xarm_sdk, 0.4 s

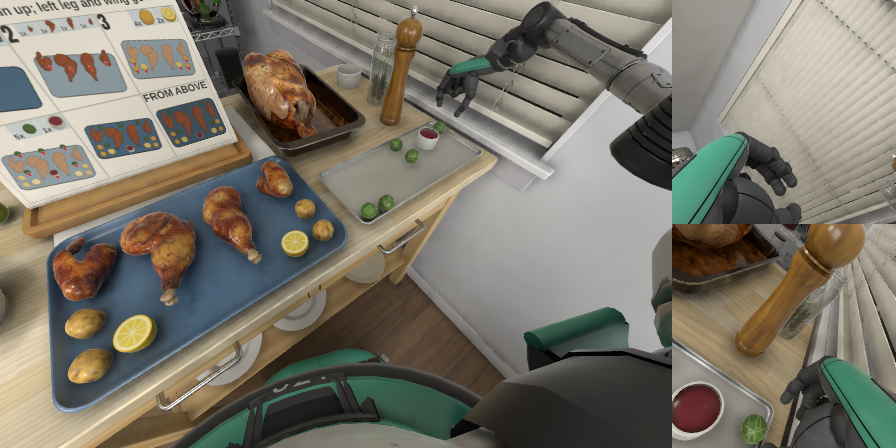R 643 -476 81, 1 0 -100, 93 37 1, 27, tips 15 17 124, 15 76 125, 6 44 74, -10 40 66, -22 39 60. L 522 141 381, 60 -62 -51, -37 34 -86, 14, tips 15 -32 124, 24 -62 125, 6 -61 125, -10 -40 66, -22 -39 60. Base. Head -14 49. Camera 116 -19 412, 55 -16 -82, -25 -97 2
right.set_servo_cartesian([643.0, -476.1, 81.1, 179.5, -0.1, 111.5])
right.set_gripper_position(243)
right.move_thumb(15.1, 17.3, 124.4)
right.move_index(15.4, 75.8, 125.1)
right.move_middle(5.9, 43.7, 74.4)
right.move_ring(-9.6, 40.0, 65.8)
right.move_little(-21.6, 39.4, 60.1)
left.set_servo_cartesian([521.8, 140.5, 381.4, -120.4, -1.2, -135.0])
left.set_gripper_position(124)
left.move_thumb(15.2, -32.4, 124.2)
left.move_index(23.9, -61.6, 125.2)
left.move_middle(6.2, -61.4, 125.4)
left.move_ring(-9.9, -40.1, 65.8)
left.move_little(-21.5, -39.0, 59.5)
base.move(0.0, 0.0, 0.0)
head.move(-14.3, 49.5)

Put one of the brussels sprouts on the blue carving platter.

right.set_servo_cartesian([642.7, -474.8, 72.4, 180.0, 0.2, 111.4])
right.set_gripper_position(246)
right.move_thumb(15.3, 16.8, 124.4)
right.move_middle(5.9, 43.7, 74.5)
right.move_little(-21.4, 39.4, 60.2)
left.set_servo_cartesian([521.4, 140.7, 381.4, -120.4, -1.2, -134.9])
left.set_gripper_position(125)
left.move_thumb(14.9, -31.7, 123.9)
left.move_index(23.6, -61.4, 125.5)
left.move_middle(6.2, -61.8, 125.4)
left.move_ring(-9.9, -40.1, 66.3)
left.move_little(-21.0, -38.9, 60.0)
base.move(0.1, 0.0, 0.0)
